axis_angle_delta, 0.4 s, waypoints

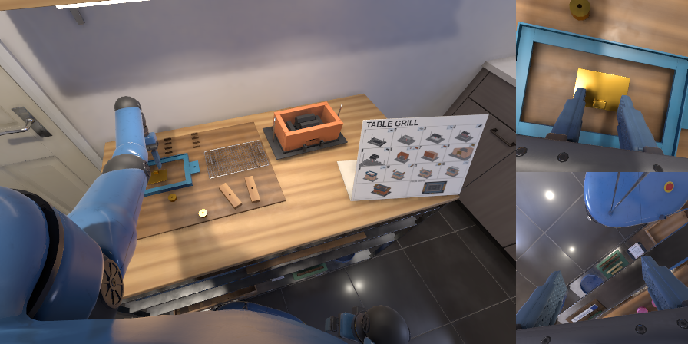R 175 -214 870, 0 0 -100, 0 100 0, 94. L 522 533 930, -33 -19 -93, -50 86 0, 41. Base. Camera 101 17 1620, 57 14 -81, 24 -97 0

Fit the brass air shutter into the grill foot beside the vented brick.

right position: 0.0 0.0 0.0
left position: 0.1 0.0 -3.0; rotation: 0.07 -0.99 -0.08 0.1
base: 0.0 0.0 0.0
